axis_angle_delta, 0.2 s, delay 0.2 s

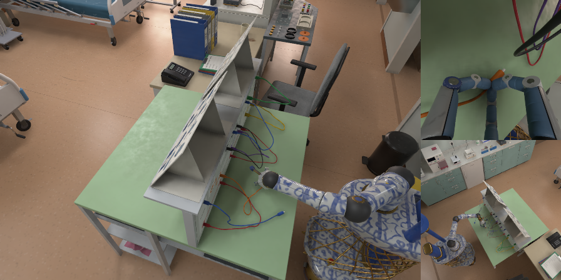R 594 71 18, 12 -54 -84, -75 -60 28, 4, tips 0 -9 133, 9 5 130, -8 6 133. Base. Camera 578 868 1185, 25 -61 -75, -93 -37 0

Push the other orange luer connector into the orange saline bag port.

position: 0.0 0.1 1.6; rotation: -0.40 0.52 -0.75 0.1; gripper: 0.0; thumb: 0.0 0.3 -0.2; index: 0.0 0.0 0.1; middle: 0.4 -0.4 -0.3
base: 0.0 0.0 0.0
